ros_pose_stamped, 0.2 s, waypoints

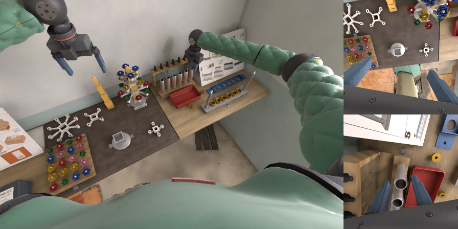R 892 -233 160, 0 0 -100, -72 -69 0, 40. L 588 253 464, 0 0 -100, 0 -100 0, 110. Base. Camera 135 -6 841, 52 -6 -85, -12 -99 0
right_pose: {position: {x: 0.8920, y: -0.2332, z: 0.1603}, orientation: {x: -0.920, y: 0.392, z: -0.001, w: 0.001}}
right_gripper: {position: 0.0404}
left_pose: {position: {x: 0.5876, y: 0.2529, z: 0.4640}, orientation: {x: 1.000, y: 0.000, z: -0.001, w: 0.001}}
left_gripper: {position: 0.1100}
base: {forward: 0.0000, left: 0.0000, turn_left: 0.000}

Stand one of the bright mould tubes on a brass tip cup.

right_pose: {position: {x: 0.8923, y: -0.2335, z: 0.1417}, orientation: {x: -0.920, y: 0.392, z: -0.002, w: 0.001}}
left_pose: {position: {x: 0.5877, y: 0.2529, z: 0.4640}, orientation: {x: 1.000, y: 0.000, z: -0.001, w: 0.002}}
